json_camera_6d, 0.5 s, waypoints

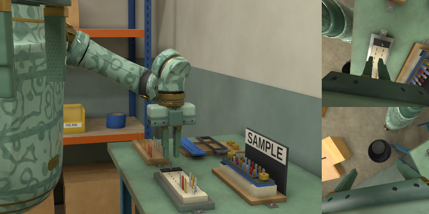R -130 -31 420, -1 98 18, 14 -18 97, 110. L 25 113 1015, 0 98 18, 97 -5 26, 16. Base. Camera 384, 1 -98 -18
{"right": {"position": [-0.130, -0.031, 0.420], "rotation": [-0.990, -0.032, 0.136, 0.140, -0.182, 0.973], "gripper": 0.110}, "left": {"position": [0.025, 0.113, 1.015], "rotation": [-0.260, -0.171, 0.950, 0.966, -0.049, 0.256], "gripper": 0.016}, "base": [0.000, 0.000, 0.000]}

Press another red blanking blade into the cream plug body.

{"right": {"position": [-0.130, -0.031, 0.420], "rotation": [-0.990, -0.031, 0.136, 0.140, -0.180, 0.974], "gripper": 0.110}, "left": {"position": [-0.031, 0.082, 1.201], "rotation": [-0.261, -0.182, 0.948, 0.965, -0.042, 0.258], "gripper": 0.016}, "base": [0.000, 0.000, 0.000]}
